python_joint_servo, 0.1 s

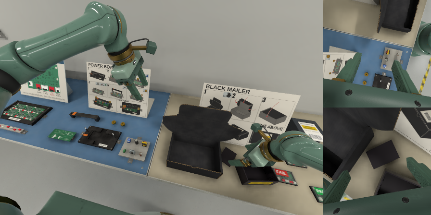R joints 57 65 -81 115 80 -62 23, 413 -256 109, 26 27 -93, 73 -68 1, 110. L joints 90 48 -71 111 128 -109 7, 448 169 355, 15 -25 -96, -99 1 -15, 60. Torso joints 444. Base. Camera 113 18 633, 68 16 -72, 23 -97 0
right.servo_j([0.998, 1.140, -1.414, 2.014, 1.402, -1.089, 0.399])
right.gripper.move(0.110)
left.servo_j([1.565, 0.835, -1.234, 1.944, 2.232, -1.906, 0.127])
left.gripper.move(0.060)
torso.move(0.444)
base.move(0.000, 0.000, 0.000)

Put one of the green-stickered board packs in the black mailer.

right.servo_j([0.952, 1.104, -1.425, 1.832, 1.511, -0.967, -0.018])
left.servo_j([1.565, 0.836, -1.234, 1.944, 2.232, -1.906, 0.126])
